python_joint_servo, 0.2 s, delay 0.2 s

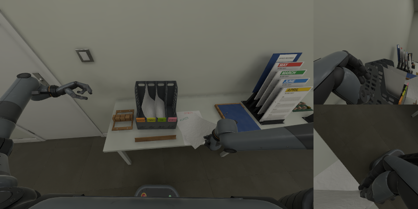R joints 84 87 -134 132 53 -39 -125, 410 -306 115, 61 21 -76, -72 -25 -65, 0, tips 14 40 124, 24 48 124, 6 45 64, -13 42 57. L joints 32 66 -16 53 142 -87 -40, 569 406 331, -16 -80 -57, -81 44 -39, 22, tips 16 -27 123, 25 -66 124, 6 -66 125, -13 -40 66. Torso joints 747. Base. Head 1 48. Camera 129 1 740, 67 1 -74, 1 -100 0
right.servo_j([1.470, 1.516, -2.334, 2.306, 0.922, -0.685, -2.181])
right.gripper.move(0.000)
right.move_thumb(0.014, 0.040, 0.124)
right.move_index(0.024, 0.048, 0.124)
right.move_middle(0.006, 0.045, 0.064)
right.move_ring(-0.013, 0.042, 0.057)
left.servo_j([0.563, 1.147, -0.273, 0.930, 2.485, -1.513, -0.690])
left.gripper.move(0.022)
left.move_thumb(0.016, -0.027, 0.123)
left.move_index(0.025, -0.066, 0.124)
left.move_middle(0.006, -0.066, 0.125)
left.move_ring(-0.013, -0.040, 0.066)
torso.move(0.747)
base.move(0.000, 0.000, 0.000)
head.move(0.010, 0.836)

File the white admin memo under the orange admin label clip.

right.servo_j([1.636, 1.548, -2.003, 2.230, 1.718, -1.126, -2.453])
right.move_thumb(0.018, 0.055, 0.118)
right.move_index(0.023, 0.035, 0.118)
left.servo_j([0.565, 1.144, -0.274, 0.924, 2.483, -1.515, -0.694])
left.move_ring(-0.013, -0.040, 0.067)
torso.move(0.749)
